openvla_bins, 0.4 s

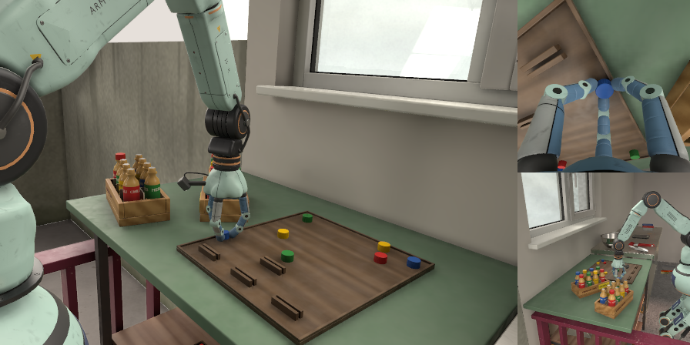R -78 134 872, -6 97 25, 30 -23 93, 21, tips 0 -18 146, 18 10 146, -15 9 146. Base. Camera 382, 6 -96 -26

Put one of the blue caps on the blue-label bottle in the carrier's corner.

120 85 127 128 128 128 11 128 130 127 125 127 126 130 126 127 128 128 128
